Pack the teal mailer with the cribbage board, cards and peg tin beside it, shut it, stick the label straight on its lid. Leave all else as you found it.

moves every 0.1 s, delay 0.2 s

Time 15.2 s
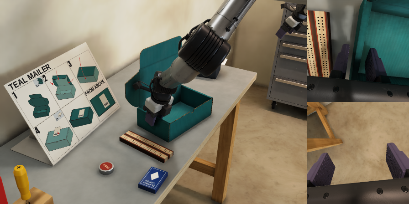C530 R672657701467587536572499570094e690611602 L500679523479596520570500572027e530581455

hold
hold
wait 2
L503500499500498500500
L506500497500495500500
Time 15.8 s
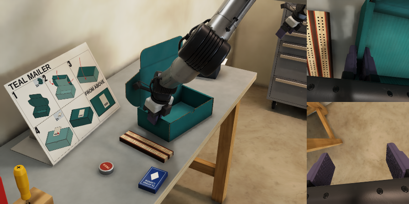C530 R672657701467587536572499570094e690611602 L500679523479596520570500572009e530581455

L512500493500490500500
L516500491500486500500
L520500490500484500500
L521500491500483500500
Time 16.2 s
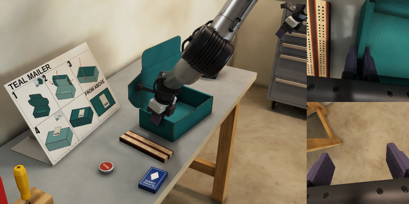C530 R672657701467587536572499570094e690611602 L503679521477596518562500579009e532582453

L522501492500482500500
L523501493500482500500
L524500494500483500500
L523501495500483500500
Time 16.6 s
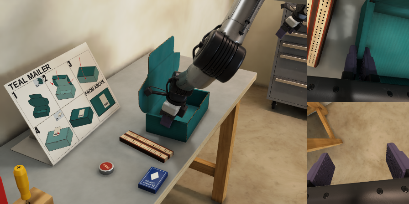C530 R672657701467587536572499570094e690611602 L511679518474596512543500590009e539583450

L522501496500482500500
L522500497500482500500e513508499
L521501499500483500500
L518501500500485500500
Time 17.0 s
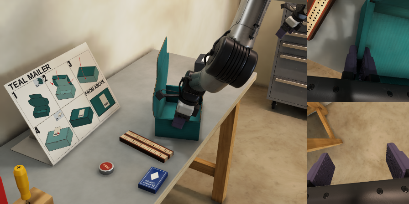C530 R672657701467587536572499570094e690611602 L522679515471596504514500599009e546586448

L513500501500489500500
L509501501500493500527
hold
L501501500
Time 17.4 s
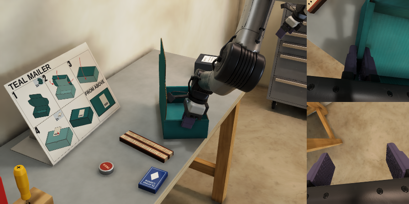C530 R672657701467587536572499570094e690612602 L529679515471596499495500600009e551590448

hold
hold
hold
hold
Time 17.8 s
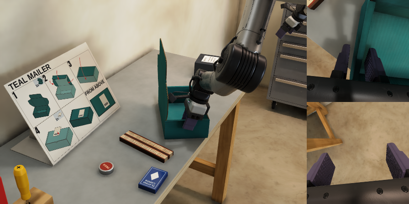C530 R672657701467587536572499570094e690612602 L530679515471596498493500600034e552590448

hold
L500493500
L500485499
L500474497
L500467493500501500540
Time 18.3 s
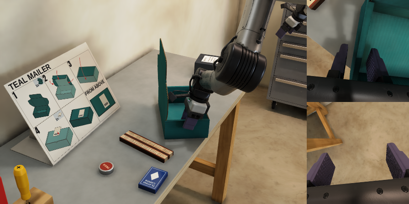C530 R672657701467587536572499570094e690612602 L530677515471596498493500600036e552590448

L500470480500504500540
L500477465500507499540
L500484454500509499540
L500487450500510500540
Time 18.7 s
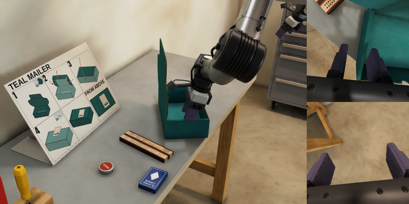C530 R672657701467587536572499570094e690612602 L530665509471596499497500600041e549580442

L498489451500510500500
L494490454499510499500
L486492460499510499500
L478494468500510499500
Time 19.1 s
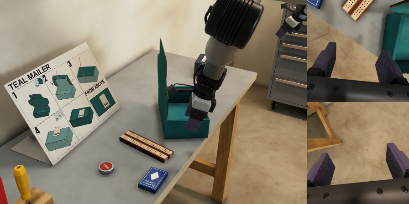C530 R672657701467587536572499570094e690612602 L529659489471596503511500599077e541556434

L468495477500511499500
L460497485500511500500
L455500494500510500500
L453502501500510500500
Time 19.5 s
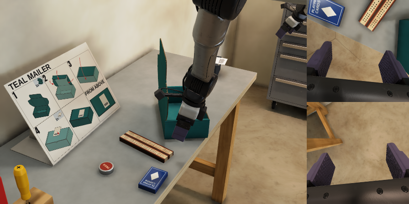C530 R672657701467587536572499570094e690612602 L521657477473596507525500597085e534540435

L457506510499510500500
L462509518499510500500
L469513528500510499500
L474516535500510499500
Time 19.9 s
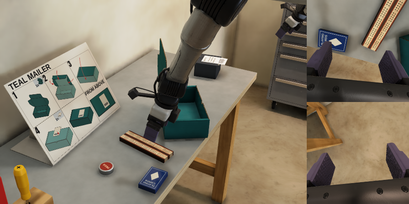C530 R672657701467587536572499570094e690612602 L499658478475596511541501591085e534543435

L480519541500510500500
L483521545500510500500
L484523546499510500500e495546526
L485524542499508500500e493541529
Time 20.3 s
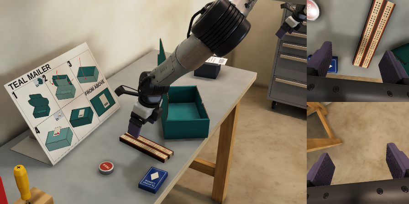C530 R672657701467587536572498570094e690612602 L489665493478596514554500584085e536561439

L488528530500506500500
L492532517
L496527507500501500500
L498518503
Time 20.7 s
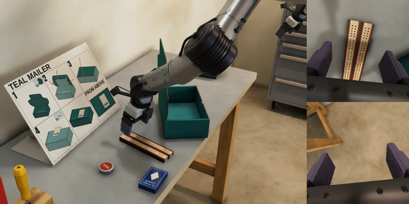C530 R672657701467587536572498570094e690611602 L483677509480597516563500578085e534580451

L498509500
hold
hold
hold
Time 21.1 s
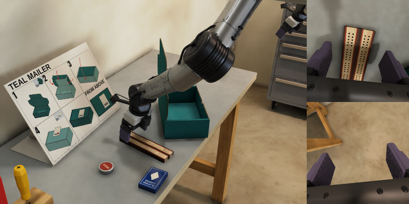C530 R672657701467587536572499570094e690611602 L482684510480597516563500578085e534587457

hold
L500506500
L500511500
L499514501
L498513501
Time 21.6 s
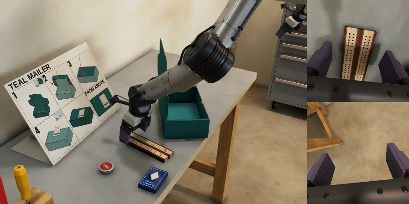C530 R672657701467587536572499570094e690611602 L482685510480597516563500578085e534587457

L498510501
L499507501
hold
L500501500
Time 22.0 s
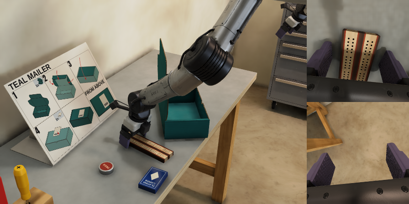C530 R672657701467587536572499570094e690611602 L481690510480597516563500578085e534591460

hold
L500500500500500500460
L500500500500500500460
L500500500500500500460
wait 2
L500500500500500500460
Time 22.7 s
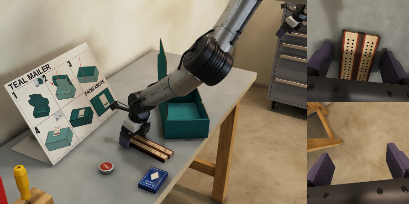C530 R672657701467587536572499570094e690611602 L481691510480597516563500578085e534591461

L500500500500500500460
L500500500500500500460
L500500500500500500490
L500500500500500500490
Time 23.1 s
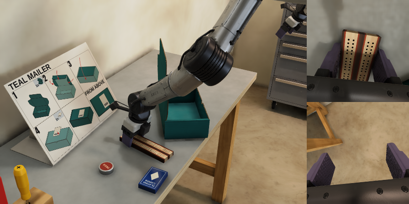C530 R672657701467587536572499570094e690611602 L481691510480597516563500578057e534591461

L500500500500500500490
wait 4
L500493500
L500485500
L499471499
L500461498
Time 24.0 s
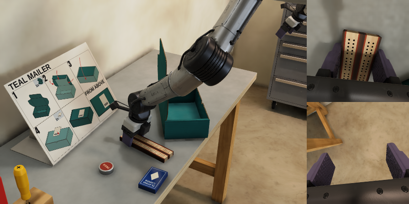C530 R672657701467587536572499570094e690611602 L481691510480597516563500578055e534591460

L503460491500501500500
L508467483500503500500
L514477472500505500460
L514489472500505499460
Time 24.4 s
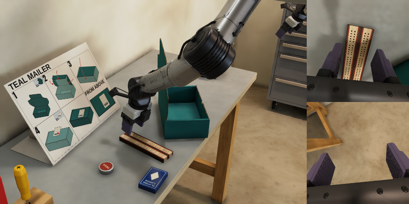C530 R672657701467587536572499570094e690611602 L482676509480597516563500578049e533581452

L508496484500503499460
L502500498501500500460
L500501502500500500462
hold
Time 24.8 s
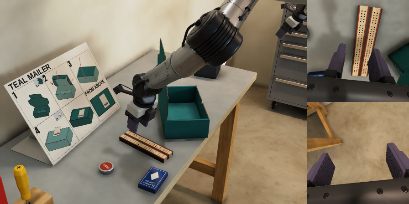C530 R672657700467587536572499570094e690611602 L486669499481597517567500574042e534570444

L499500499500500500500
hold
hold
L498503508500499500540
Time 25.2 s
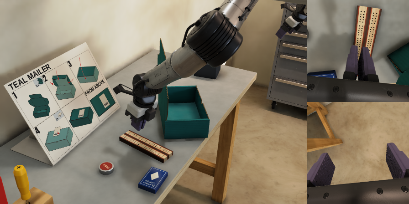C530 R672657701467587536572499570094e690611602 L486669500481597517567500574001e534570445

L496506516500498500540
L494513523500497500540
L493519523500496500540
L494524516500497500540
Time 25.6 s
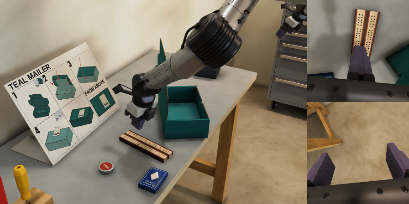C530 R672657700467587536572499570094e690611602 L486670502481597517567500574000e534573446

L496526508500499500540
L497520502500500500540
L498513501500500500540
L499506501500500501540
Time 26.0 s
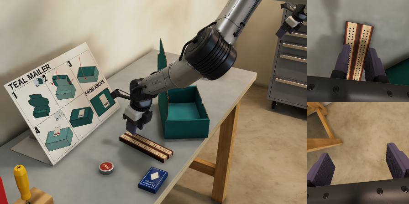C530 R672657701467587536572498570094e690611602 L483680510480597516564500577033e534584454

L500502500500500500534
hold
hold
hold
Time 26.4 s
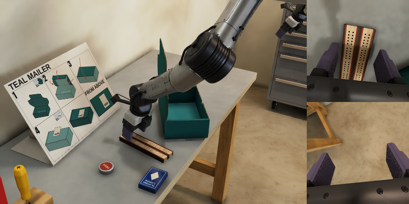C530 R672657701467587536572499570094e690611602 L483684510480597517564500577069e534587456

L499505501
L498511501
L499514501
L499513501
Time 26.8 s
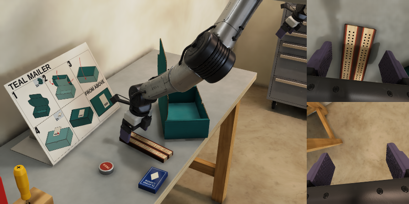C530 R672657701467587536572499570094e690611602 L482684510480597516564500577085e534587457

L499510501
L499508501
hold
hold
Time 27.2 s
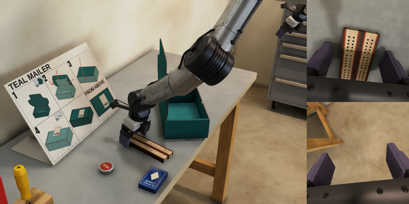C530 R672657701467587536572499570094e690611602 L482690511481597517564500577085e535591460

hold
L500500500500500500460
L500500500500500500460
L500500500500500500460
hold
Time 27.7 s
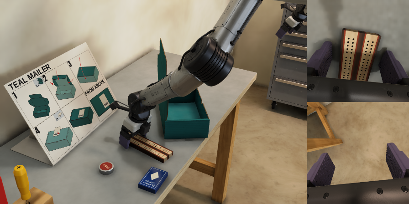C530 R672657701467587536572499570094e690611602 L481691511480597517564500577085e535592461

L500500500500500500460
L500500500500500500460
L500500500500500500460
L500500500500500500490
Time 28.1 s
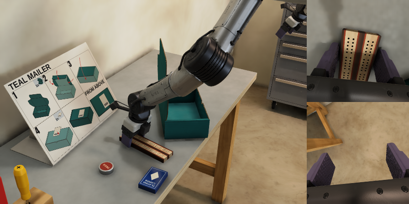C530 R672657701467587536572499570094e690611602 L481691511480597516564500577060e535592461

L500500500500500500490
L500500500500500500490
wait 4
L500493500
L500484500
L499471499
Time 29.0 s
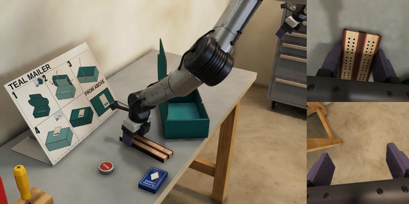C530 R672657701467587536572499570094e690611602 L482691511480597517564500577055e535592461

L500461498500500500500
L504460491500501500500
L508466483500503500500
L513477472500505500500
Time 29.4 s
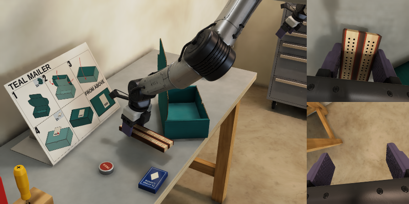C530 R672657701467587536572499570094e690611602 L482677510480597517564500577055e534585455

L518486462500506500500
L523493456500507499500
L526496457500508499500
L530497463500508500500
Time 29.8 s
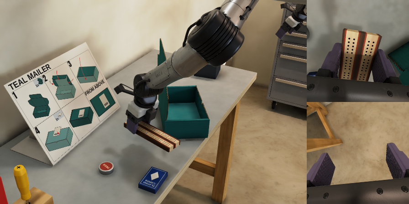C530 R672657701467587536572499570094e690611602 L488669497481596518569500572055e534570444

L535498471500508500500
L541499480500508499500
L546499489500508499500
L550500497499508500500
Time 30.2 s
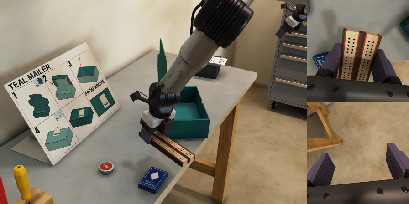C530 R672657701467587536572499570094e690611602 L502667482483596520577500563055e536556437

L551500504500508500500
L546500510500508500500
L539499516500508500500
L530499524500508499500
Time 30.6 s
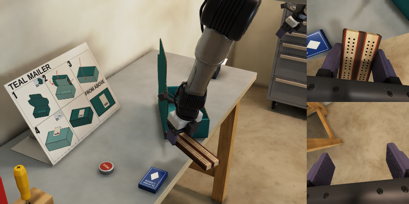C530 R672657701467587536572499570094e690611602 L523667482486596522584500553055e539551434

L521499530500508499500
L511499537500509500500
L504499543500508500500
L497499550500508500500
